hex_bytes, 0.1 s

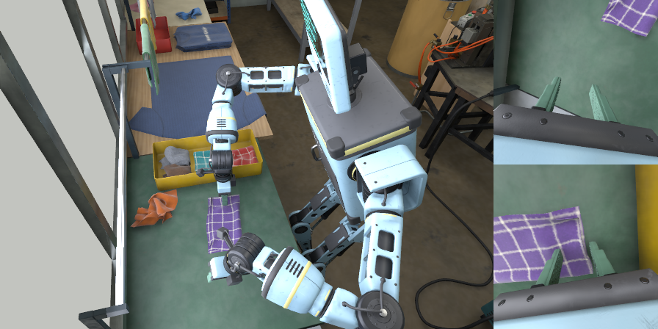R -72 1065 771, 0 100 -5, -13 5 99, 46. L -61 922 388, -35 93 10, 90 31 30, 49. Base. Camera 1086, 1 75 66, 100 -2 0

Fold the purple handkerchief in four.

8008048168008008009548008008008008008008D1800800800
